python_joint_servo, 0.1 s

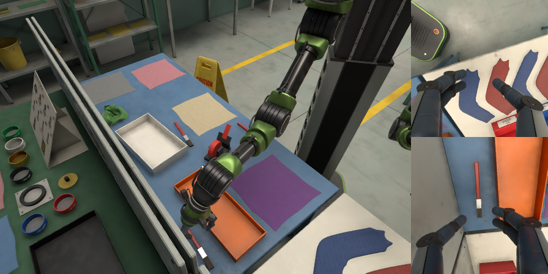R joints 22 48 56 -13 -66 -160, 736 -508 156, -1 0 -100, -76 65 1, 45, tips 0 -32 146, 12 30 147, -12 30 147. L joints -16 5 130 -33 -94 -149, 501 180 191, 15 8 -99, 85 49 17, 45, tips 0 32 145, 12 -31 147, -12 -31 147. Torso joints 614. Base. Camera 1064 -371 944, -67 -20 -72, -26 97 -3
right.servo_j([0.382, 0.844, 0.971, -0.224, -1.157, -2.800])
right.gripper.move(0.045)
right.move_thumb(0.000, -0.032, 0.146)
right.move_index(0.012, 0.030, 0.147)
right.move_middle(-0.012, 0.030, 0.147)
left.servo_j([-0.279, 0.083, 2.272, -0.582, -1.649, -2.602])
left.gripper.move(0.045)
left.move_thumb(0.000, 0.032, 0.145)
left.move_index(0.012, -0.031, 0.147)
left.move_middle(-0.012, -0.031, 0.147)
torso.move(0.614)
base.move(0.000, 0.000, 0.000)

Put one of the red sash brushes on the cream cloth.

right.servo_j([0.383, 0.846, 0.963, -0.224, -1.151, -2.799])
right.gripper.move(0.046)
right.move_thumb(0.000, -0.032, 0.145)
right.move_index(0.012, 0.030, 0.146)
right.move_middle(-0.012, 0.030, 0.146)
left.servo_j([-0.278, 0.081, 2.270, -0.581, -1.645, -2.601])
left.gripper.move(0.046)
torso.move(0.588)
